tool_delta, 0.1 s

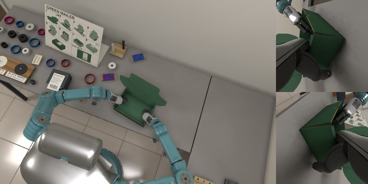R 157 1357 367, 30 84 44, -83 1 56, 34, tips 15 22 125, 21 71 126, 4 71 125. L -43 1355 486, 25 84 48, -89 -1 46, 34, tips 15 -22 124, 21 -71 126, 4 -71 125. Base. Camera 1381, 5 93 36, 100 -5 0

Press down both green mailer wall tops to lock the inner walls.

R487499500500484501499t500500500i500500500m500500500 L488502501499485500501t500500500i499500500m500501500 B500500500
